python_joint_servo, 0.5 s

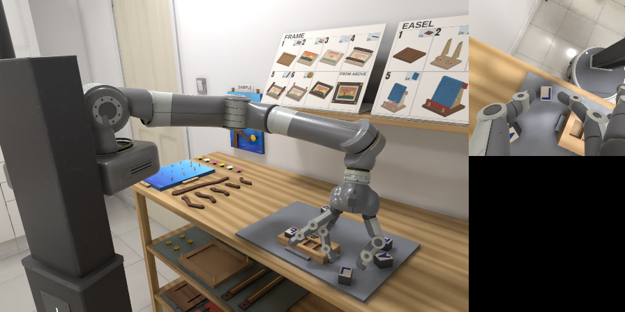R joints 25 99 -86 80 48 95 134, 219 -579 74, -38 1 -93, -7 100 4, 41, tips 0 -34 176, 30 124 157, 0 31 178, -30 124 157. Torso joints 871. Camera -496 -721 555, 82 50 -30, 50 -86 -6
arm.servo_j([0.428, 1.731, -1.501, 1.401, 0.832, 1.665, 2.345])
arm.gripper.move(0.041)
arm.move_thumb(0.000, -0.034, 0.176)
arm.move_index(0.030, 0.124, 0.157)
arm.move_middle(0.000, 0.031, 0.178)
arm.move_ring(-0.030, 0.124, 0.157)
torso.move(0.871)

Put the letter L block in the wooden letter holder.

arm.servo_j([0.438, 1.766, -1.478, 1.382, 0.877, 1.635, 2.369])
